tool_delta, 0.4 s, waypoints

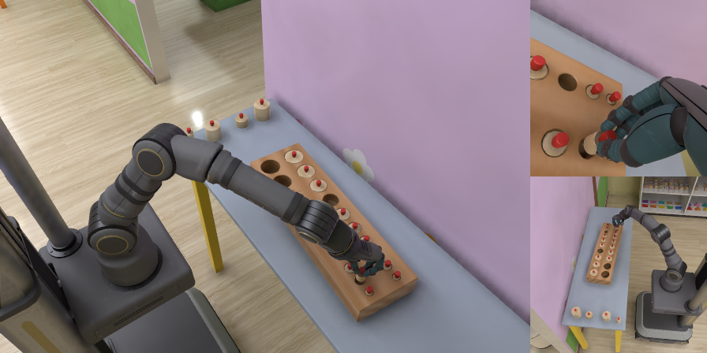R 173 833 492, 0 100 0, 100 0 -1, 6, tips 13 28 105, 20 47 106, 5 46 106. Base. Camera 939, -3 74 68, 100 4 0

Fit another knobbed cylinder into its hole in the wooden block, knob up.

R498500505500502500494t501506499i499496499m500497499 B500500500
